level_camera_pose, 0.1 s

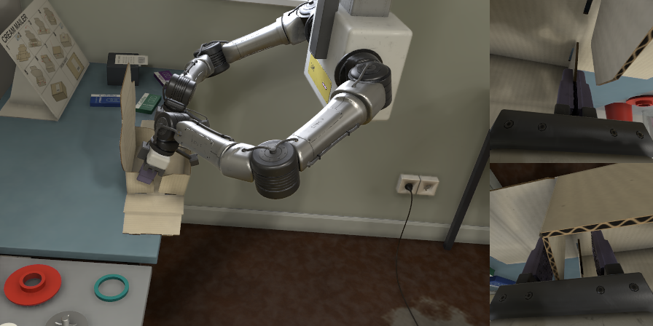R -154 929 1448, -26 97 -2, 6 0 -100, 50. L -178 906 1215, -41 91 -4, 10 0 -100, 2. Base. Camera 965, 5 57 82, 100 -10 0
R462732612474597498506500400050 L455726554459591496510500400002 B500500500

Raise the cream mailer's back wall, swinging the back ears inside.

R460734612474597498507500400050 L456728554460592496509500400004
